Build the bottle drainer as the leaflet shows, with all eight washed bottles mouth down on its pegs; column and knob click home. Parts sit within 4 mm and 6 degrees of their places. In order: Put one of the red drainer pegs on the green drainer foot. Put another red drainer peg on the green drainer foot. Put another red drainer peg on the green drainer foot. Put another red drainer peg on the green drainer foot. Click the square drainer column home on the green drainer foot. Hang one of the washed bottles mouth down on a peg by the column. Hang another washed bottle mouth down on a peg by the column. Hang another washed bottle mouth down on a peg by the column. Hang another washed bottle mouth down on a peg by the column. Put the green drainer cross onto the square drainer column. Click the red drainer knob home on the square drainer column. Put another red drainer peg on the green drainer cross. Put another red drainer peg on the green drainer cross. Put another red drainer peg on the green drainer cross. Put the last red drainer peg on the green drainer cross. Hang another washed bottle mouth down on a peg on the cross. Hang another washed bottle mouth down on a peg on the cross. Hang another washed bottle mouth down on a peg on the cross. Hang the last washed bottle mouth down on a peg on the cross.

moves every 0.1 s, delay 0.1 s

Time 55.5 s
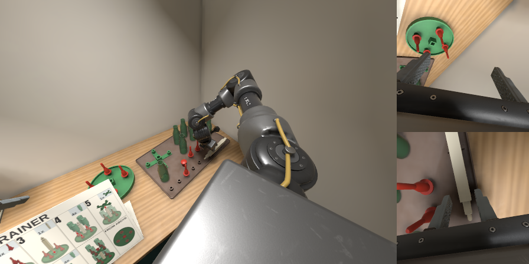C542 R518663390527591530575500433042e543559378 L357603298485582555417460538110e373523201 E445541

R504512503e502509499
R505517505e504516498
R506520506e507518498
R506519506500500500500e505516498
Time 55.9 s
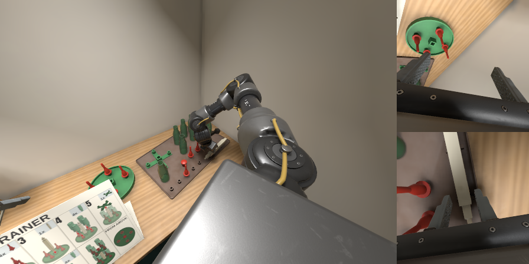C542 R520671391527591530575500433042e544565377 L357604298485582555417460538110e373524201 E445541

R505514504e504510499
R502509502
R501504501
hold
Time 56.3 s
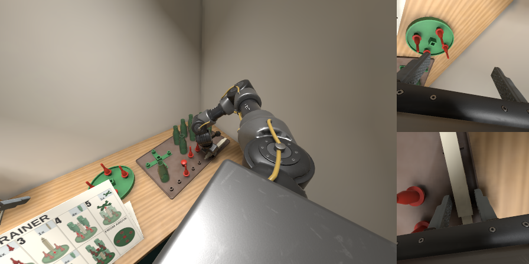C542 R522675393528591530574500433042e545568377 L357604298485582555417460538110e373523201 E445541

hold
R500499500500500500460
R500499500500500500460
R500500500500500500460
R500500500500500500462
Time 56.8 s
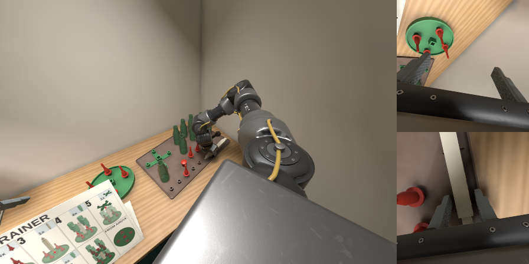C542 R522675393527591530574500433031e545568377 L357604298485582555417460538110e373523201 E445541

hold
hold
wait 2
R500495499
R499489499
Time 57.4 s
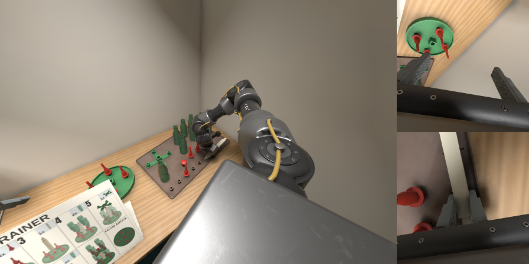C542 R522674393527591530575500433023e545567377 L357604298485582555417460538110e373523201 E445541

R498479499499501501500
R496469499498501502500
R493458496496501504500
R488452494495501506500
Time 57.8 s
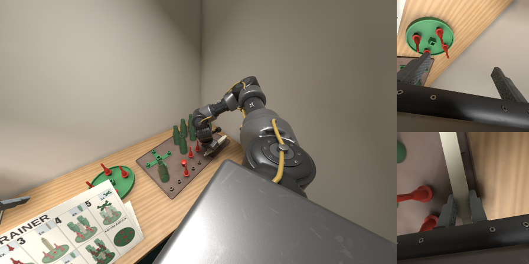C542 R520662392524593527574500433023e551562376 L357604298485582555417460538110e373523201 E445541

R481450492493501508500
R476450490491501509500e513478496
R470451488489501510500e505475497
R465454486489501511500e501474498
